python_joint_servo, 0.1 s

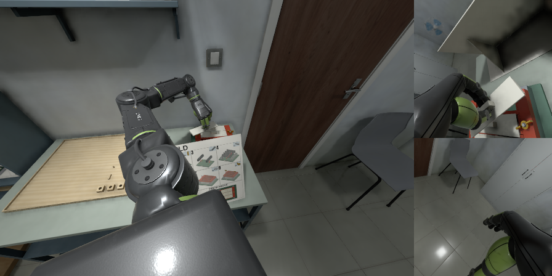R joints 128 92 -82 125 -85 96 -147, 330 -378 1211, 0 0 -100, 100 1 0, 96, tips 15 -12 123, 21 106 124, 4 106 125, -13 107 122, -28 104 102. L joints 105 101 -109 67 127 -92 -121, 276 615 980, 22 3 -98, -13 99 1, 7, tips 15 -37 124, 23 -59 125, 7 -59 126, -10 -43 56, -22 -41 51. Torso joints 459. Base. Head 66 43. Camera 54 77 1433, 30 67 -68, 91 -41 0
right.servo_j([2.231, 1.611, -1.439, 2.185, -1.484, 1.684, -2.569])
right.gripper.move(0.096)
right.move_thumb(0.015, -0.012, 0.123)
right.move_index(0.021, 0.106, 0.124)
right.move_middle(0.004, 0.106, 0.125)
right.move_ring(-0.013, 0.107, 0.122)
right.move_little(-0.028, 0.104, 0.102)
left.servo_j([1.835, 1.758, -1.902, 1.163, 2.213, -1.611, -2.121])
left.gripper.move(0.007)
left.move_thumb(0.015, -0.037, 0.124)
left.move_index(0.023, -0.059, 0.125)
left.move_middle(0.007, -0.059, 0.126)
left.move_ring(-0.010, -0.043, 0.056)
left.move_little(-0.022, -0.041, 0.051)
torso.move(0.459)
base.move(0.000, 0.000, 0.000)
head.move(1.150, 0.752)

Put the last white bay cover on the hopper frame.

left.servo_j([1.811, 1.667, -1.949, 1.130, 2.252, -1.634, -2.235])
left.gripper.move(0.000)
left.move_thumb(0.015, -0.051, 0.119)
left.move_index(0.022, -0.051, 0.122)
left.move_middle(0.005, -0.051, 0.122)
left.move_little(-0.021, -0.041, 0.051)
